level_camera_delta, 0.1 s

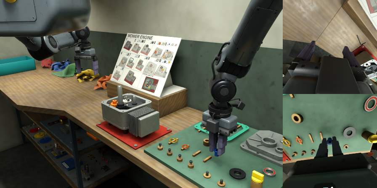R 227 446 684, 0 100 0, 65 0 -76, 19. L -303 328 1286, 0 100 0, 94 0 -35, 94. Base. Camera 521, -1 34 94, 100 4 0

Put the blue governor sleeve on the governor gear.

R469481536500500500494 L499500500500500500500 B500500500
